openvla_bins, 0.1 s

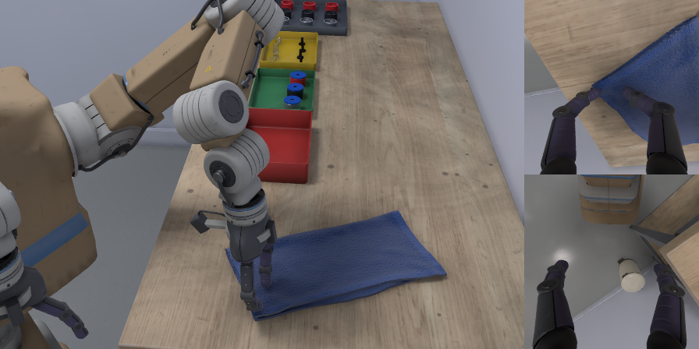R -300 235 766, 0 81 58, 78 -36 51, 126, tips 0 -74 146, 0 74 147. L -2 176 909, 13 83 55, 26 -56 79, 32, tips 0 25 146, 0 -24 147. Camera 1603, 0 -81 -58

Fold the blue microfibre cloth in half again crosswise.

128 128 128 128 128 128 255 128 128 128 128 128 128 128 130 130 128 128 128 66 128 128 128 128 128 128
